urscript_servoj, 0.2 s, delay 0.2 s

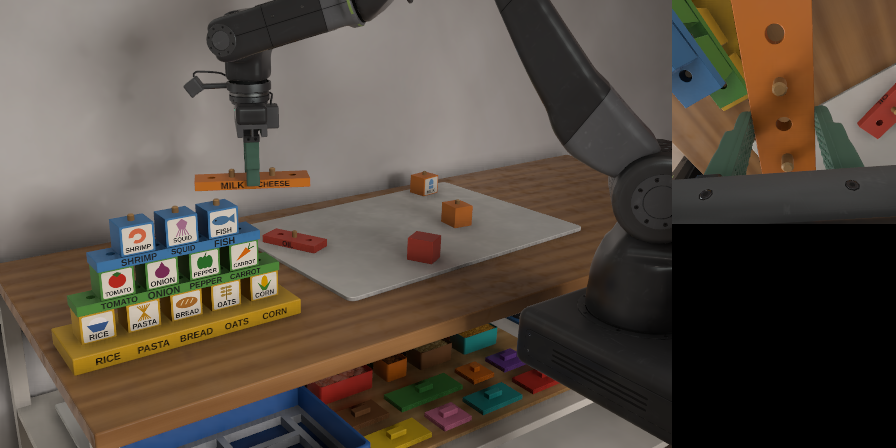R joints -40 47 61 0 73 -25, 566 345 204, 0 -1 -100, 91 -41 0, 48. Torso joints 531. Base. Camera -518 902 541, 79 -52 -33, -55 -83 1
servoj([-0.7052, 0.8130, 1.0572, -0.0032, 1.2738, -0.4410])
rq_move(144)
set_torso([0.531])
set_base([0.000, 0.000, 0.0000])

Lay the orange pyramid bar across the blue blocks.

servoj([-0.8662, 0.8492, 0.8917, -0.0003, 1.4029, -0.5665])
rq_move(168)
